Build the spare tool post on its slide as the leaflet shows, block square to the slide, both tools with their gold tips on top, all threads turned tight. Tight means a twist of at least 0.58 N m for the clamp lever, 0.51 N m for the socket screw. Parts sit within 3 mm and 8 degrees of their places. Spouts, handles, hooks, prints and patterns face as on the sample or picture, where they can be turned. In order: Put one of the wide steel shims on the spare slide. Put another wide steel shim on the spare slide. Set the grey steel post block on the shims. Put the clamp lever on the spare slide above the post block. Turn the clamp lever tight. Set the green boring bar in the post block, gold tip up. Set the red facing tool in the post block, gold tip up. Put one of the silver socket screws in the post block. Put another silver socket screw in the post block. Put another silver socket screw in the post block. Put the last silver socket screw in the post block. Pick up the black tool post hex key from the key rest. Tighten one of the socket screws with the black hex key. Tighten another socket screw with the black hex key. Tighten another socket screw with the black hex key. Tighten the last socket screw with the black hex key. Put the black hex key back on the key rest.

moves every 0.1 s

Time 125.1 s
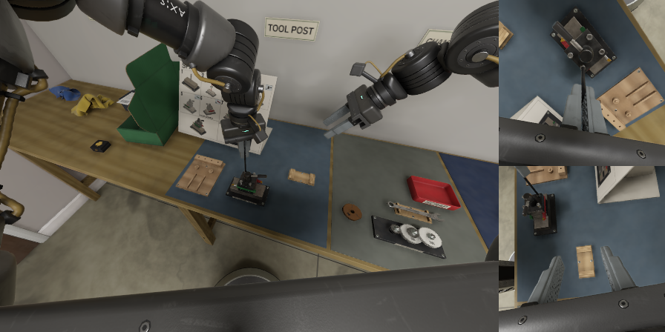C552 R560584350444582514524500597050e642543300 L499601340500600500404500473004e453497307 E496551

L499493500500496500500
L498494499500475500500
L497497498500453500500
L496500497500442500500
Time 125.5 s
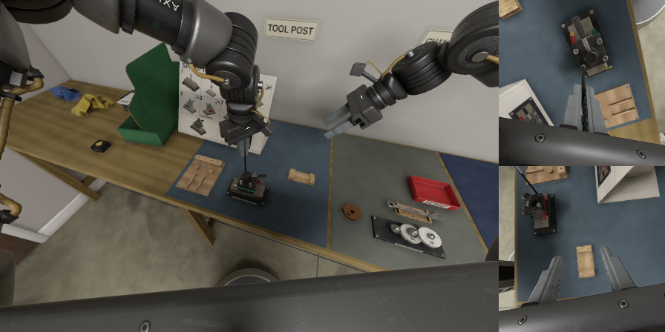C552 R560584351444582514524500597050e642543300 L498599339500600500425500434004e450498308 E496551

L496500497500439500500
L497500496500438500500
L499500495499438500500
L500500495500438500500e494510507
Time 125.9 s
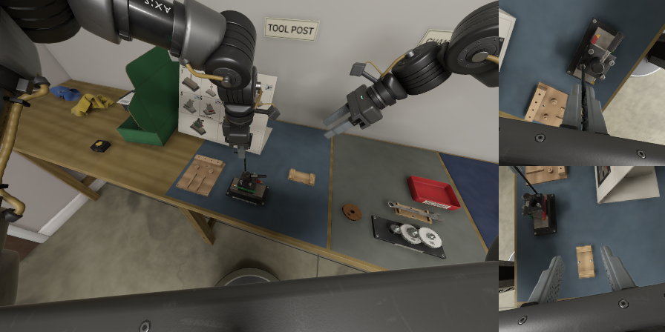C552 R560584350444582514524500597050e642543300 L497599337500600500504500400004e445502312 E496551

L501500496500439500500e495509506
L502500496500439500500e496510507
L502500496500438500500e497512507
L503500497499437500500e498512507
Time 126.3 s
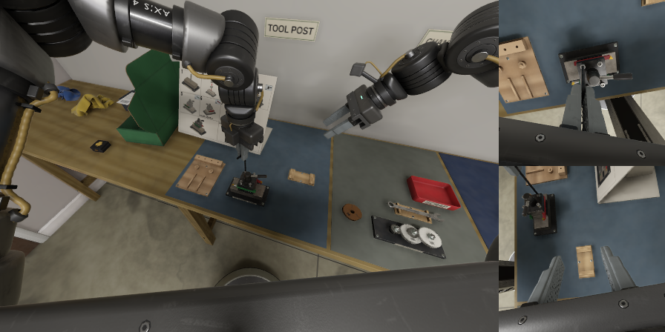C552 R560584350444582514524500597050e642542300 L498599336500600500580500440004e443506314 E496551

L503500498499438500500
L504500499500438500500
L504500499500438501500e502509504
L504500500500438501500e505502500
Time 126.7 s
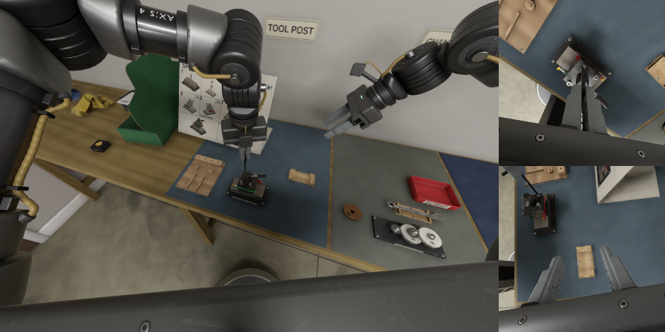C552 R560584350444582514524500597050e642542299 L500599335500600500597500525004e443511317 E496551

L504500502500439500500e504502501
L504500502500438500500e504500500
L503500503500438500500e504502501
L502500504500439500500e504499499
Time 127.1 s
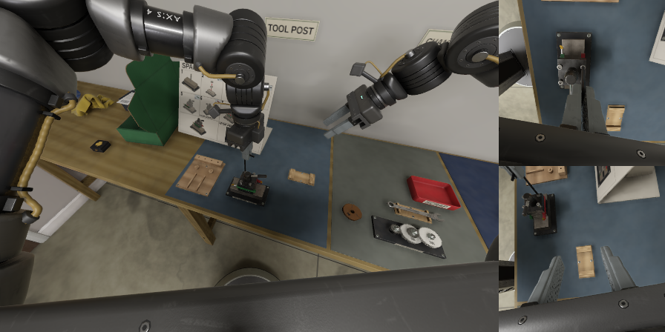C552 R560584350444582514524500597050e642543300 L501599337500600500541500591004e445512317 E496551

L501500504500439500500e502501500
L500500504500439500500e502499499
L499500504500438500500e500502501
L498499504500438500500e500499500
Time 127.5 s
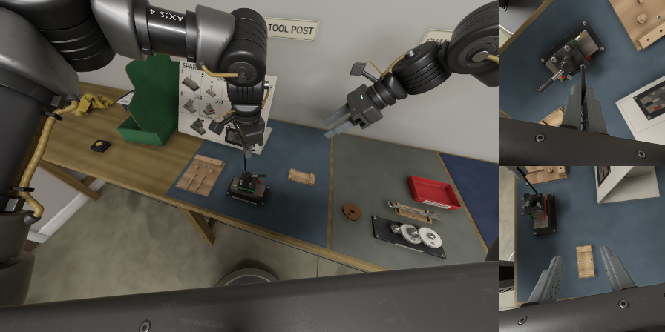C552 R560584350444582514524500597050e642543300 L501599339500600500455500590004e446512317 E496551

L497500503500442500500e498501501
L498503502500463500500
L500506501
L500505500500504499500
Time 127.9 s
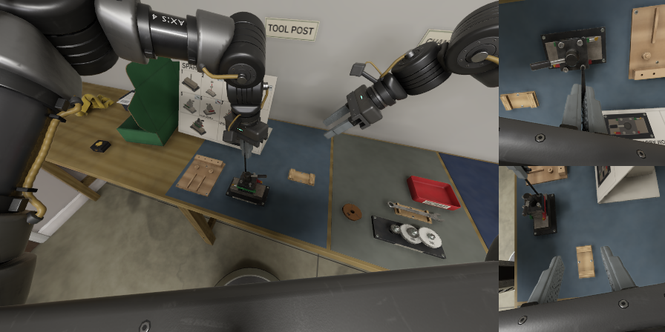C552 R560584350444582514524500597050e642543300 L501600339500600500422500563004e445513318 E496551

L500503499500515500500
L501501498500533500500
L502500497500550500500
L502500496500558500500
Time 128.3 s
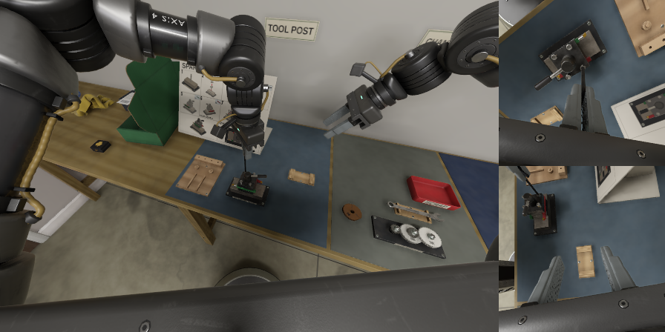C552 R560584350444582514524500597050e642543300 L501601339500600500466500594004e446512317 E496551

L501501495500560500500
L500501495500560500500
L499500495500561500500e503487492
L498500496500561500500e503486491
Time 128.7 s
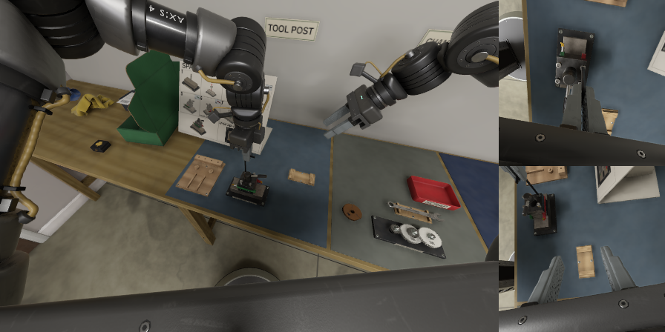C552 R560584350444582514524500597050e642543300 L501601337500600500550500587004e447507314 E496551

L497500496500560500500e503486491
L496500497500560500500e503487492
L496500498500560500500e504487492
L495500499500560501500e505488491
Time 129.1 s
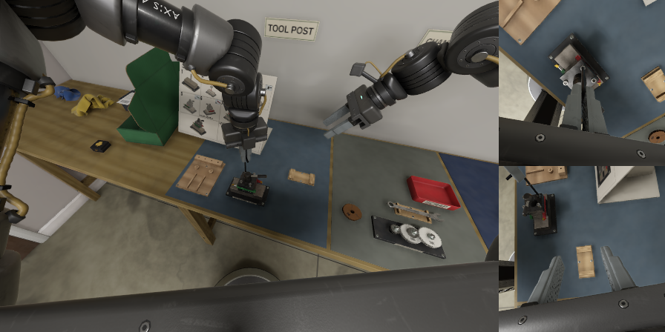C552 R560584350444582514524500597050e642543300 L500601336500600500598500518004e448502311 E496551

L495500499500561501500e506488491
L495500501500560500500e506489491
L495500502500561500500e505491493
L496500502500561501500e502497497
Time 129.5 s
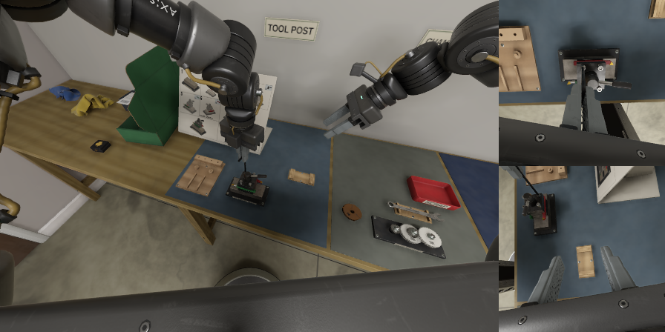C552 R560584350444582514524500597050e642543300 L498601336500600500577500436004e450497308 E496551

L497500503501561501500e500501500
L497500504500560501500
L498500504500560500500e499501501
L499500504500560500500e498503503
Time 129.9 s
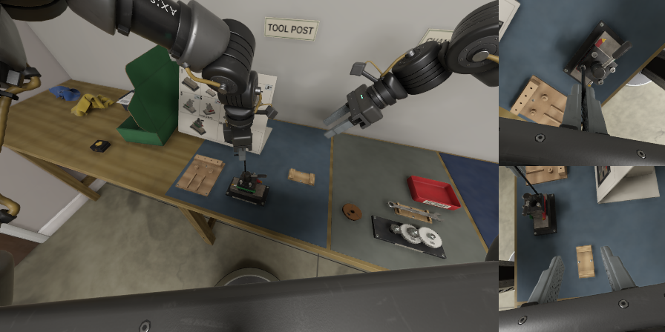C552 R560583350444582514524500597050e642543300 L497601338500600500501500400004e450497307 E496551

L500500504500561500500e501503502
L501501504500561500500e503500500
L502500503500560500500e503502501
L503500503500561500500
